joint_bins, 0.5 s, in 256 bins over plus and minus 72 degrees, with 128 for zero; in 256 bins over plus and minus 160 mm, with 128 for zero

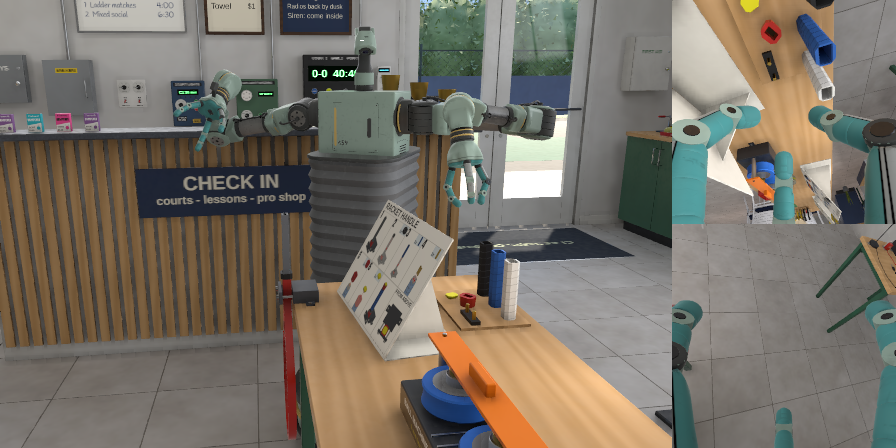R joints -12 75 55 141 -131 102 -81, 390 -409 441, 81 7 -59, 3 -100 -8, 142, tips 0 -82 147, 71 41 147, -71 41 147. L joints 85 79 -75 125 115 -119 41, 417 445 294, 27 22 -94, -73 68 -5, 48, tips 0 33 146, 27 -16 146, -27 -16 146. Torso joints 429. Base. Camera 1853 718 598, -88 -40 -25, -41 91 -1

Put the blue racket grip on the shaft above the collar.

128 128 128 128 128 128 128 255 128 128 128 128 128 128 128 128 128 107 138 119 120 97 168 87 87 128 128 128 128 128 128 128 128 128 128 128 128 128
